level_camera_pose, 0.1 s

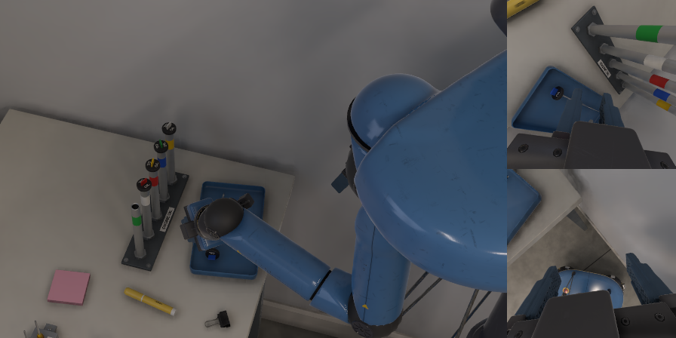R 291 1462 1179, -25 94 24, 69 0 72, 94. L -61 1460 1015, -30 83 46, -36 -55 76, 28. Camera 1604, 4 78 63, 100 -5 0
R573865545475594524569500572094 L485865504470583546464445576028

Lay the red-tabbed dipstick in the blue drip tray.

L481860505461576552497443582028
